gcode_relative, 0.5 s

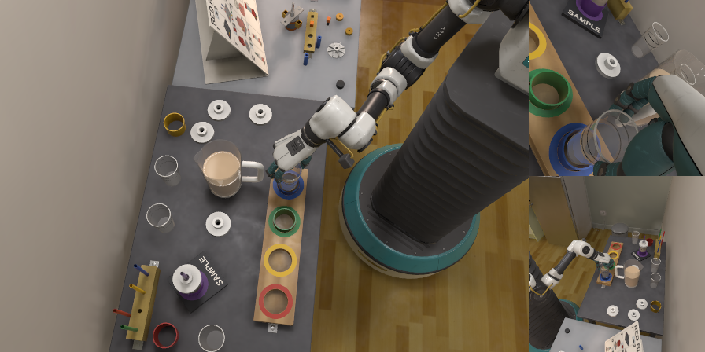R 443 -342 136, -1 -1 -100, 89 -46 -1, 53, tips 15 13 125, 24 80 125, 7 81 126, -10 42 59, -21 41 54. Base. Camera 838 -123 1275, -28 -22 -93, -61 80 0

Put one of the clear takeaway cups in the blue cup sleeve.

G91 G1 X-0.3 Y-0.3 Z-29.8 A0.1 B0.1 C0.0 S38.6
M100 (thumb) 0.0 -4.7 0.2
M100 (index) 0.8 1.2 0.2
M100 (middle) 0.0 2.8 1.0
